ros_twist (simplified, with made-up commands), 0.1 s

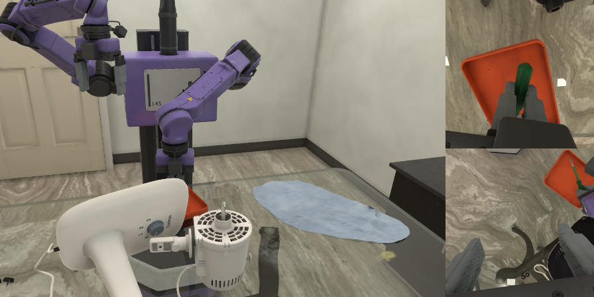R 424 -227 1076, 0 0 -100, 51 86 0, 94. L 537 -62 809, 0 1 -100, -20 -98 -1, 14. Camera 1363 -193 1300, -88 27 -40, 28 96 3

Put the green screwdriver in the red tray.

right_twist: {linear: {x: 0.000, y: 0.000, z: 0.000}, angular: {x: 0.00, y: 0.00, z: 0.00}}
right_gripper: {position: 0.094}
left_twist: {linear: {x: 0.000, y: -0.002, z: -0.004}, angular: {x: 0.00, y: 0.00, z: 0.00}}
left_gripper: {position: 0.000}
